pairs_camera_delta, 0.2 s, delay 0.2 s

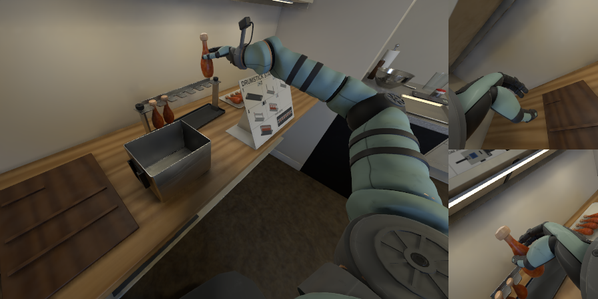R -59 -307 489, -99 8 13, 5 -64 77, 21, tips 11 23 104, 20 53 105, 5 59 105. L -430 3 192, -20 54 82, 91 42 -5, 36, tips 13 -15 104, 20 -64 105, 5 -64 105. Base. Head -27 36. Camera 1347, 7 -72 -69

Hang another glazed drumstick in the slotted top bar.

R: position x=-9 y=+10 z=+11 grip=-15 thumb thumb_x=+3 thumb_y=+18 thumb_z=-5 index index_x=-2 index_y=-8 index_z=-2 middle middle_x=+0 middle_y=-9 middle_z=-3 | L: position x=+0 y=+0 z=+0 grip=+1 thumb thumb_x=+1 thumb_y=+0 thumb_z=+0 index index_x=+0 index_y=+0 index_z=+0 middle middle_x=+0 middle_y=+0 middle_z=+0 | base forward=+0 left=+0 turn_left=+0.0
